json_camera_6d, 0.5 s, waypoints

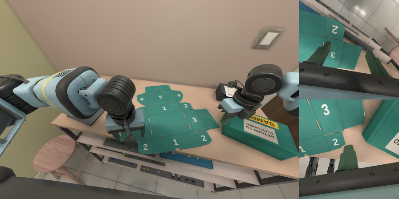R 319 93 426, 0 72 70, 99 -10 10, 0. L -73 137 380, 0 71 70, -99 11 -10, 82. Base. Head 6 44. Camera 480, 0 -72 -70
{"right": {"position": [0.319, 0.093, 0.426], "rotation": [-0.147, -0.691, 0.708, 0.989, -0.103, 0.104], "gripper": 0.000}, "left": {"position": [-0.073, 0.137, 0.380], "rotation": [0.146, 0.695, -0.704, -0.989, 0.106, -0.100], "gripper": 0.082}, "base": [0.000, 0.000, 0.000], "head": [0.100, 0.774]}

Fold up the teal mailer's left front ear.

{"right": {"position": [0.318, 0.142, 0.471], "rotation": [-0.145, -0.692, 0.707, 0.989, -0.104, 0.102], "gripper": 0.000}, "left": {"position": [-0.075, 0.182, 0.427], "rotation": [0.145, 0.700, -0.699, -0.989, 0.106, -0.099], "gripper": 0.006}, "base": [0.000, 0.000, 0.000], "head": [0.100, 0.772]}
